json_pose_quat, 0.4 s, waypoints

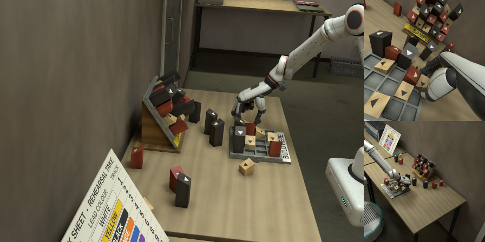R 436 -423 52, -3 6 -100, 99 -12 -3, 33, tips 20 36 177, 34 90 179, 9 92 178, -15 60 80, -31 60 72. Base. Camera 698 1163 814, 1 -90 -44, -100 -4 6
{"arm": {"position": [0.436, -0.423, 0.052], "rotation": [0.031, -0.747, -0.664, -0.010], "gripper": 0.033, "thumb": [0.020, 0.036, 0.177], "index": [0.034, 0.090, 0.179], "middle": [0.009, 0.092, 0.178], "ring": [-0.015, 0.060, 0.080], "little": [-0.031, 0.060, 0.072]}, "base": [0.000, 0.000, 0.000]}

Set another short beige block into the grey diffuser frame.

{"arm": {"position": [0.436, -0.423, 0.045], "rotation": [0.027, -0.748, -0.663, -0.009], "gripper": 0.019, "thumb": [0.025, 0.075, 0.164], "index": [0.031, 0.068, 0.172], "middle": [0.008, 0.076, 0.171], "ring": [-0.015, 0.061, 0.080]}}
